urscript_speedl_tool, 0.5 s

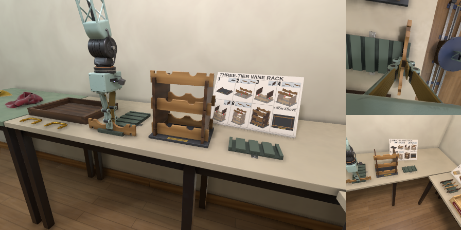R -288 330 801, 0 100 0, -33 0 -94, 11. Base. Camera 377, 0 33 94, 100 -1 0

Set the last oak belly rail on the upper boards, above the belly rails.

speedl(in_tool([0.004, -0.003, -0.183, 0.00, 0.00, 0.00]), a=5)
rq_move(255)
set_base([0.000, 0.000, 0.000])
